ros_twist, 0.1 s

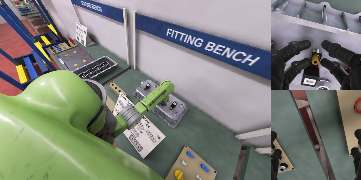R 147 -494 167, 0 0 -100, 42 91 0, 126, tips 18 -74 147, 18 74 147, -18 74 147, -18 -74 147. L 544 110 97, 14 -1 -99, -9 100 -2, 17, tips 18 16 147, 18 -16 147, -18 -16 147, -18 17 147. Base. Head 38 53. Camera 90 45 803, 47 37 -80, 61 -79 0

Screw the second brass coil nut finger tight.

right_twist: {linear: {x: 0.000, y: 0.000, z: 0.000}, angular: {x: 0.00, y: 0.00, z: 0.00}}
right_gripper: {position: 0.126}
right_thumb: {thumb_x: 0.000, thumb_y: 0.000, thumb_z: 0.000}
right_index: {index_x: 0.000, index_y: 0.000, index_z: 0.000}
right_middle: {middle_x: 0.000, middle_y: 0.000, middle_z: 0.000}
right_ring: {ring_x: 0.000, ring_y: 0.000, ring_z: 0.000}
left_twist: {linear: {x: 0.021, y: -0.038, z: 0.006}, angular: {x: -0.30, y: 0.05, z: 2.26}}
left_gripper: {position: 0.017}
left_thumb: {thumb_x: 0.000, thumb_y: 0.000, thumb_z: 0.000}
left_index: {index_x: 0.000, index_y: 0.000, index_z: 0.000}
left_middle: {middle_x: 0.000, middle_y: 0.000, middle_z: 0.000}
left_ring: {ring_x: 0.000, ring_y: 0.000, ring_z: 0.000}
cmd_vel: {linear: {x: 0.000, y: 0.000}, angular: {z: 0.00}}
head: {pan: 0.00, tilt: 0.00}
